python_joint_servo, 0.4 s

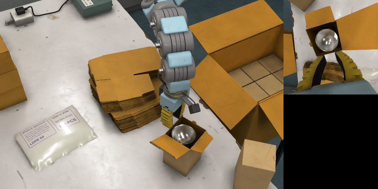R joints -44 4 29 27 63 -37 -40, 492 215 190, 0 0 -100, 98 22 0, 31. Torso joints 466. Base. Camera 1044 735 1139, -43 -52 -74, -77 63 0
arm.servo_j([-0.776, 0.063, 0.504, 0.479, 1.092, -0.643, -0.703])
arm.gripper.move(0.031)
torso.move(0.466)
base.move(0.000, 0.000, 0.000)

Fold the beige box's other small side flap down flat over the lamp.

arm.servo_j([-0.952, 0.059, 0.526, 0.442, 1.091, -0.614, -0.659])
arm.gripper.move(0.030)
torso.move(0.465)
